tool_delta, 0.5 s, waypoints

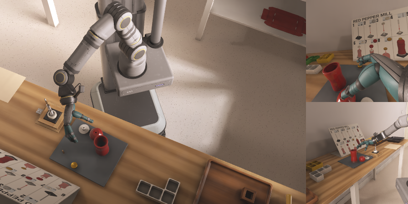R -177 1166 476, 69 57 -44, -54 0 -84, 81, tips 12 -10 103, 20 89 104, 6 89 105. Base. Camera 1265, 7 88 46, 100 -8 0

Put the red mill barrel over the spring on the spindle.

R517500567500500500482t500515501i500488501m500489500 B500500500
